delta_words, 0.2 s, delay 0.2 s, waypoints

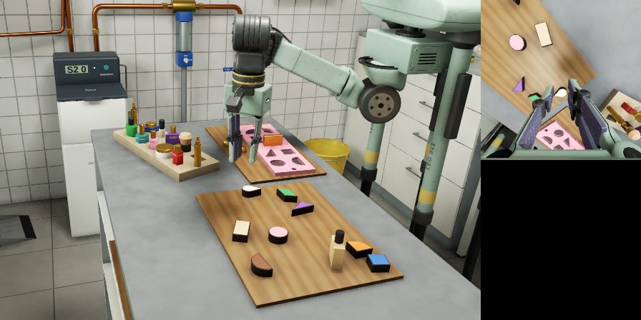R 29 409 944, 0 100 0, -93 0 38, 25. Base. Camera 545, 2 41 91, 100 -5 0

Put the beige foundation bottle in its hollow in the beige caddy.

R right 69 near 77 ccw 4 B499500500
